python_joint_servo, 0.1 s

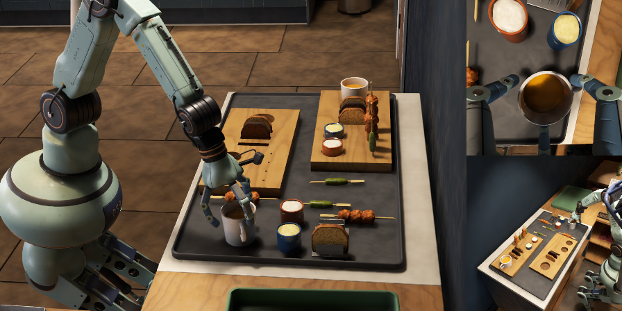R joints 30 16 114 19 24 65, 430 -244 874, 29 -12 -95, -34 -94 1, 92, tips 0 -53 146, 47 27 147, -48 27 147. Torso joints 179. Base. Camera 717 -1623 1837, -18 85 -50, 98 16 -7
arm.servo_j([0.524, 0.271, 1.985, 0.333, 0.419, 1.134])
arm.gripper.move(0.092)
arm.move_thumb(0.000, -0.053, 0.146)
arm.move_index(0.047, 0.027, 0.147)
arm.move_middle(-0.048, 0.027, 0.147)
torso.move(0.179)
base.move(0.000, 0.000, 0.000)

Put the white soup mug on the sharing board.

arm.gripper.move(0.087)
arm.move_thumb(0.000, -0.055, 0.146)
arm.move_index(0.043, 0.025, 0.147)
arm.move_middle(-0.044, 0.026, 0.147)
